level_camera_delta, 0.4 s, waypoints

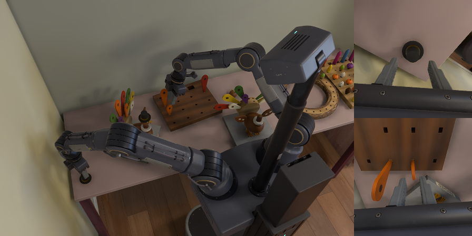R -34 1190 1020, -23 97 -13, 49 0 -87, 24. L -416 1242 667, 0 100 0, 71 0 -71, 56. Base. Camera 1318, 0 79 61, 100 0 0

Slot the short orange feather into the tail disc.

R491547495500510500500 B500500500
